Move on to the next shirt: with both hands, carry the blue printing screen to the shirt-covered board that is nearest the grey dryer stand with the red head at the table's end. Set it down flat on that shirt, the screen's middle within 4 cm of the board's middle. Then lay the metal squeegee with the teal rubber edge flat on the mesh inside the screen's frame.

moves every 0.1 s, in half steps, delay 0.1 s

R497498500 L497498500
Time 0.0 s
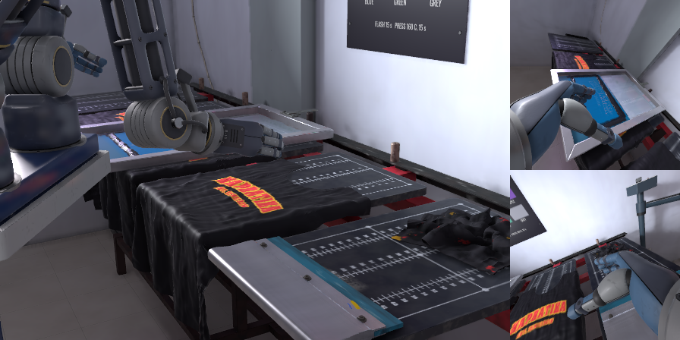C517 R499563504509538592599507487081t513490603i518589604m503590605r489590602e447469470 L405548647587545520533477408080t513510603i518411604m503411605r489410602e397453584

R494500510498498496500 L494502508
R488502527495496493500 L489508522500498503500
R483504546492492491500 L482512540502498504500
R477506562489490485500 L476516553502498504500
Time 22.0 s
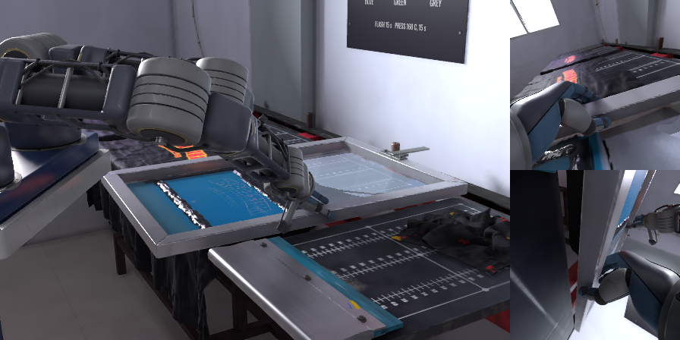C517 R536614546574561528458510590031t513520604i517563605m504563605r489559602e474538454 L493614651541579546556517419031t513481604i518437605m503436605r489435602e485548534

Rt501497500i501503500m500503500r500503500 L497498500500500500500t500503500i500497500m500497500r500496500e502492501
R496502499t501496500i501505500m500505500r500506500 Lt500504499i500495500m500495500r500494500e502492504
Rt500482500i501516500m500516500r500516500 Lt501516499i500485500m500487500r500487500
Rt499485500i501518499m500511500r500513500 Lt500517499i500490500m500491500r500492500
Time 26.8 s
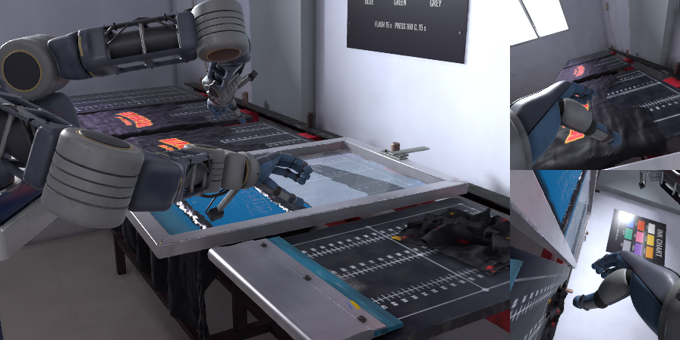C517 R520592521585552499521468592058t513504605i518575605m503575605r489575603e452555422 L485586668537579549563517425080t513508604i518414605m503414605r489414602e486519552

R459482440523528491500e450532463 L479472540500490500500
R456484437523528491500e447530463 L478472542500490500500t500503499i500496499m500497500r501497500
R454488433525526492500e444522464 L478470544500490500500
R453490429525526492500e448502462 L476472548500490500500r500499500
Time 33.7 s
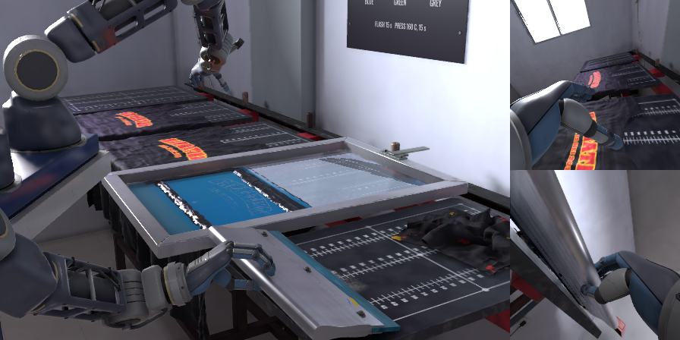C517 R504604467591541504541409510017t513525604i520553605m503556605r489555603e421560402 L472571696526579556578517440080t512511603i518411604m503410606r489410602e469495586

R503434503
R502450501
R500470500
hold
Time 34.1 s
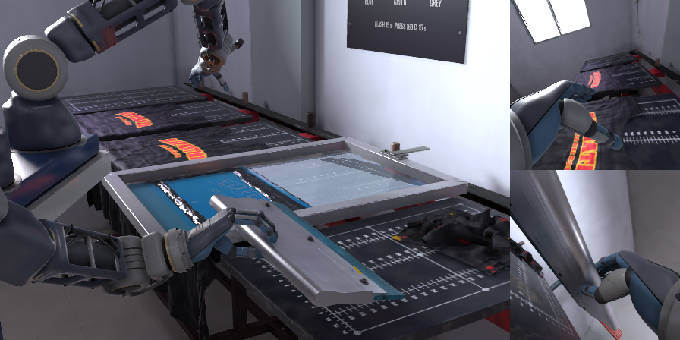C517 R505594467591542504541409510017t513524604i520553605m503555605r490554602e421553400 L472571696526579556578517440080t512511603i518411604m503410606r489410602e469495586

hold
hold
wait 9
Rt506535482i497480491m501488495
hold
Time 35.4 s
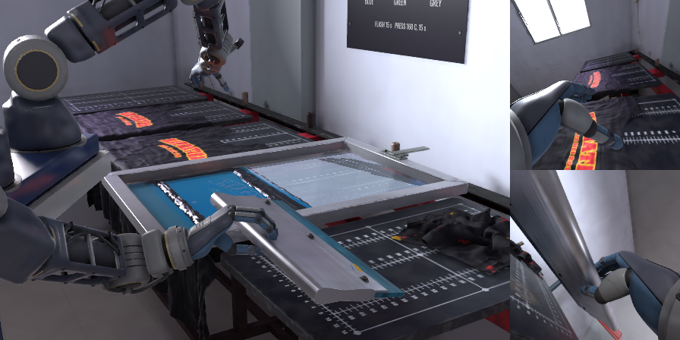C517 R505594467591541504541409510017t513524604i520553605m504555605r490554602e421553400 L472571696526579556578517440080t512511603i518411604m503410606r489410602e469495586

hold
hold
Rr500495499
hold
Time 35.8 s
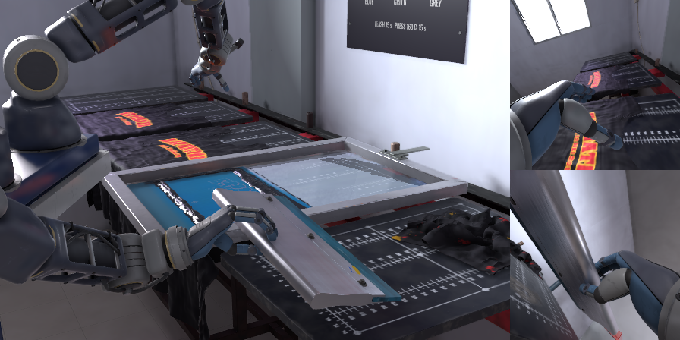C517 R505594467591541504541409510017t515524604i520553605m504555605r490553602e421553400 L472571696526579556578517440080t512511603i518411604m503410606r489410602e469495586

hold
Rt503536481i497479490r501494498
hold
Ri499480491
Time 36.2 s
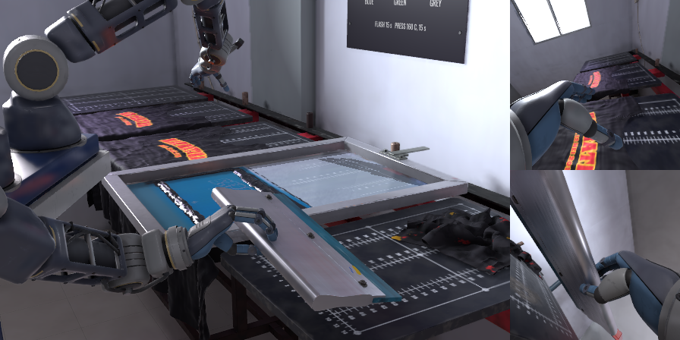C517 R505594467591541504541409510017t514524604i514553604m504554604r490551602e421553400 L472571696526579556578517440080t512511603i518411604m503410606r489410602e469495586

Ri503481492
hold
Ri497479491r500496499
R502494504
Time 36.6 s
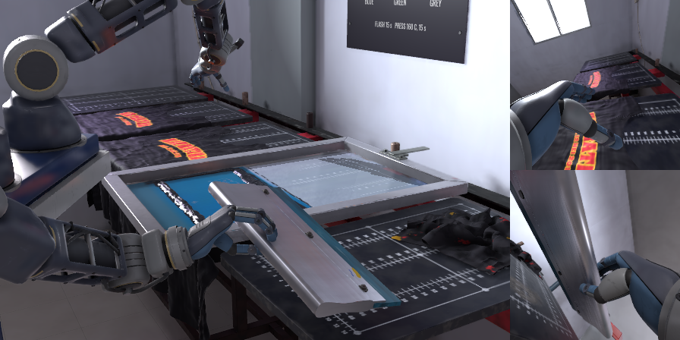C517 R505594467591541504541409510017t515524604i517553605m504554604r490552602e421553400 L472571696526579556578517440080t512511603i518411604m503410606r489410602e469495586

R515488513
R529482524500500500500
R538478539497500503500
R542474556498500506500e555500528
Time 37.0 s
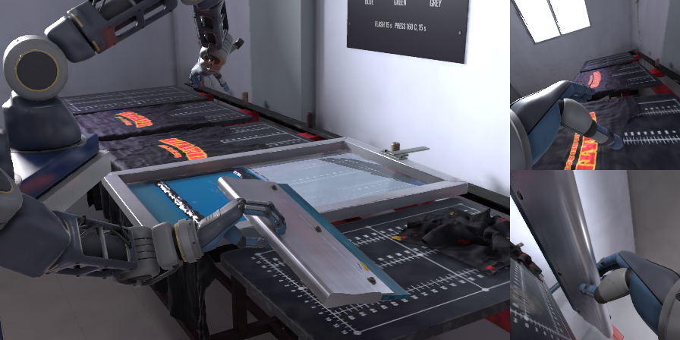C517 R511591472590543503542410511017t515524604i518553605m505554604r490552602e427553403 L472571696526579556578517440080t512511603i518411604m503410606r489410602e469495586

R542470574495500509500t502535482e568494537
R540470589494500513500e579492548
R537472596493500515500e585490558
R533474598493500515500e584488565
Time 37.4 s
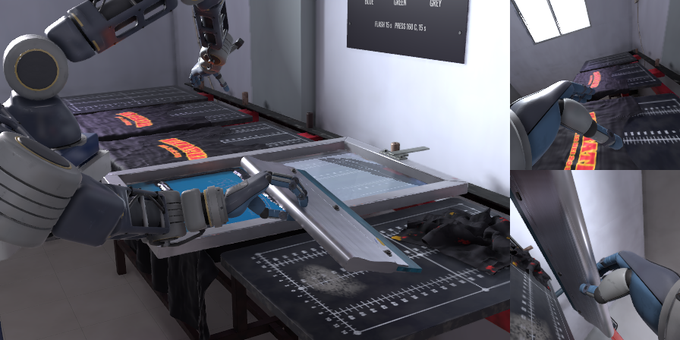C517 R520586490586551501550415515017t515524604i518553605m505554604r490552602e443551413 L472571696526579556578517440080t512511603i518411604m503410606r489410602e469495586

R530476601491500514500e582492574
R526478603491500514500e578490578
R522480602494500513500e573492587
R519480602494500513500e566492589
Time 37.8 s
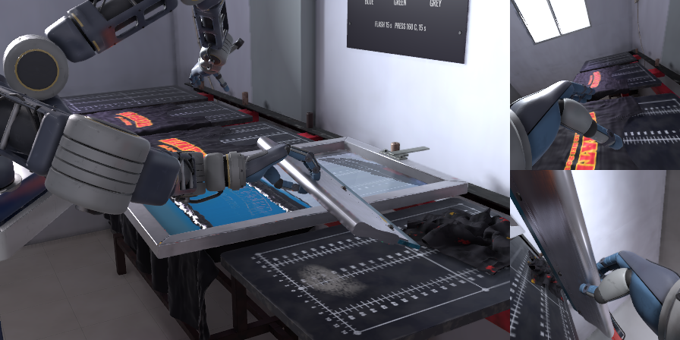C517 R525583509581559498558421519017t515524604i518553605m505554604r490552602e456549425 L472571696526579556578517440080t512511603i518411604m503410606r489410602e469495586

R518484604495500512500e559496591
R516484605494500510500e554494595
R516486605495500509500e547498600
R515486604496500507500e540496599
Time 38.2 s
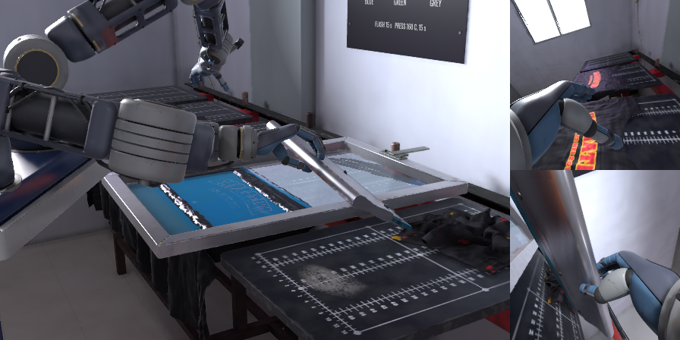C517 R530580534574567494566429523017t515524604i518553605m505554604r490552602e471548450 L472571696526579556578517440080t512511603i518411604m503410606r489410602e469495586

R512490604496500507500e533498601
R512490604498500506500e526500603
R509492604497500503500t501535481e519504602
R509494604499500502500e513502602
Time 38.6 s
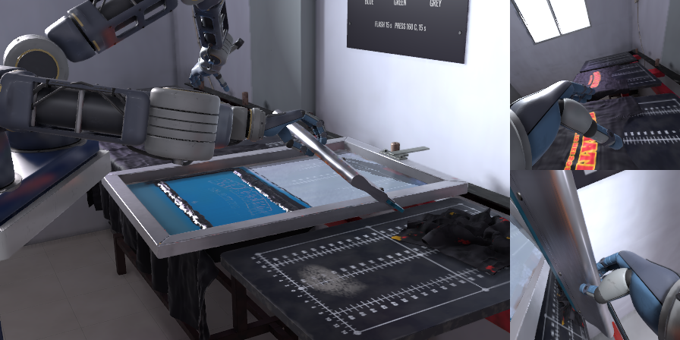C517 R533579557571570492570433525017t515524604i518553605m505554604r490552602e477548472 L472571697526579556578517440080t512511603i518411604m503410606r489410602e469495586

R506498605e506504605
R506498605e499506604
R506500605e492506603
R505504603e485510605
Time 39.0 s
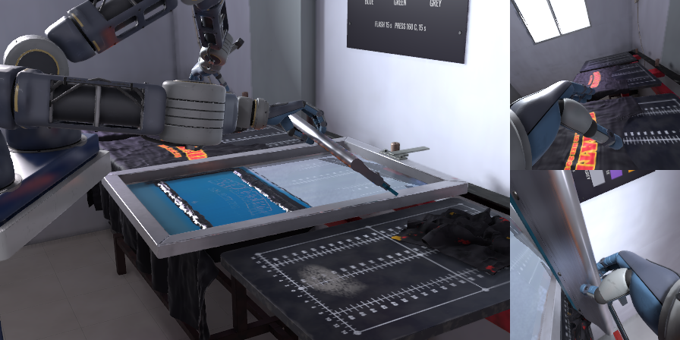C517 R535580579570571492570433525017t514524604i518553605m505554604r490553602e477549494 L472571697526579556578517440080t512511603i518411604m503410606r489410602e469495586

R505508603e477514608 L498498499
R505514600
R502522593
R501528579
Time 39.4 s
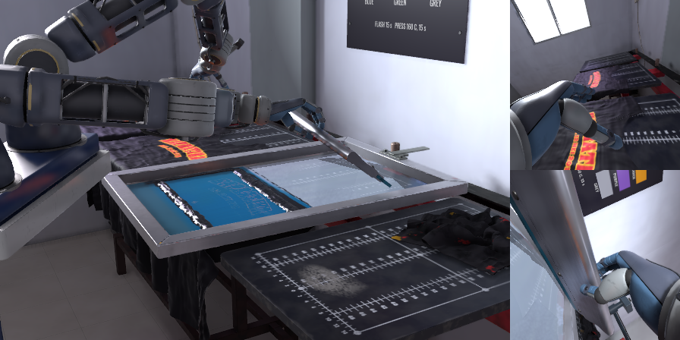C517 R536584601570571492570433525017t514524604i518553605m505554604r490553602e470551517 L472571697526579556578517440080t512511603i518411604m503410606r489410602e469495586

R499538557
R497544531
R486550507e484534516
R477552494e492536494
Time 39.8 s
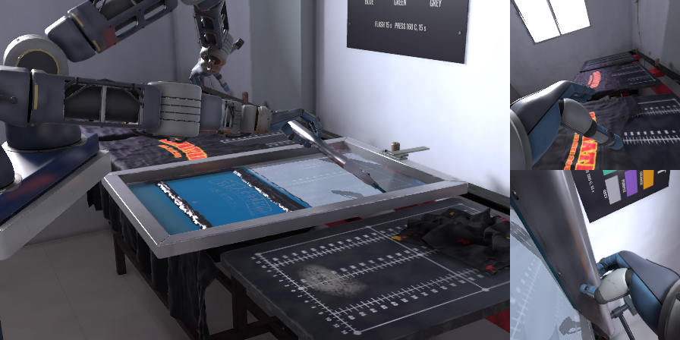C517 R535594609570571492570433525017t513524604i518552605m505554604r490553602e464556528 L472571697526579556578517440080t512511603i518411604m503410606r489410602e469495586

R470550486e497534487
R472542487
R479536488
R485528493
